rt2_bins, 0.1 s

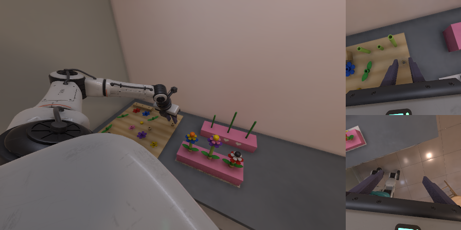R 366 -246 339, 0 0 -100, 0 -100 0, 128. L 464 492 56, 38 15 -91, 36 -93 0, 34. Base. Head 51 40. Camera 124 66 550, 48 60 -64, 78 -63 0

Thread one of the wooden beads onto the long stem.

0 128 128 128 128 128 128 0 128 128 122 128 128 128 188 128 128 128 128 128
